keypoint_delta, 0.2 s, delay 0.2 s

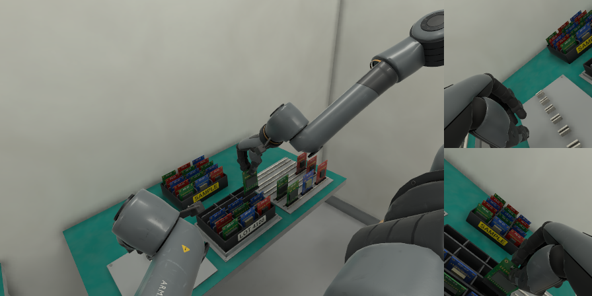R 39 483 663, -3 100 4, -66 -5 75, 0, tips 17 41 123, 24 54 124, 6 53 124, -14 42 57. L -197 466 387, -5 100 6, 63 8 -77, 10, tips 16 -34 123, 25 -60 124, 6 -60 124, -13 -40 67. Camera 643, -5 52 86, 100 9 0

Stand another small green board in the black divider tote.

R498510498499499499499499499t502516493i499491497m500492496r500501500 L501500501497499503502499496t500500500i500500500m500500500r500500500
